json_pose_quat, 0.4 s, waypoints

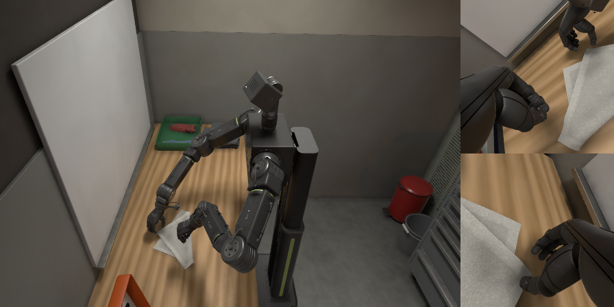R 551 72 52, -8 -7 -99, 70 71 -10, 33, tips 12 16 104, 18 62 105, 3 62 105, -11 63 103, -23 64 92. L 397 209 162, 0 -1 -100, -100 -1 0, 0, tips 11 -36 103, 18 -42 105, 4 -43 105, -11 -43 102, -23 -44 92. Base. Camera 240 1085 1254, -2 -81 -59, -100 1 2
{"right": {"position": [0.551, 0.072, 0.052], "rotation": [0.021, -0.379, -0.924, 0.048], "gripper": 0.033, "thumb": [0.012, 0.016, 0.104], "index": [0.018, 0.062, 0.105], "middle": [0.003, 0.062, 0.105], "ring": [-0.011, 0.063, 0.103], "little": [-0.023, 0.064, 0.092]}, "left": {"position": [0.397, 0.209, 0.162], "rotation": [0.004, 0.712, -0.702, 0.002], "gripper": 0.000, "thumb": [0.011, -0.036, 0.103], "index": [0.018, -0.042, 0.105], "middle": [0.004, -0.043, 0.105], "ring": [-0.011, -0.043, 0.102], "little": [-0.023, -0.044, 0.092]}, "base": [0.000, 0.000, 0.000]}

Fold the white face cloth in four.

{"right": {"position": [0.552, 0.072, 0.052], "rotation": [0.023, -0.395, -0.917, 0.049], "gripper": 0.031, "thumb": [0.013, 0.017, 0.104], "index": [0.018, 0.061, 0.105], "middle": [0.003, 0.061, 0.105], "ring": [-0.011, 0.061, 0.103]}, "left": {"position": [0.404, 0.222, 0.135], "rotation": [0.018, 0.780, -0.625, -0.004], "gripper": 0.033, "thumb": [0.012, -0.016, 0.104], "index": [0.018, -0.063, 0.106], "middle": [0.004, -0.061, 0.105], "ring": [-0.011, -0.062, 0.102], "little": [-0.024, -0.062, 0.092]}}
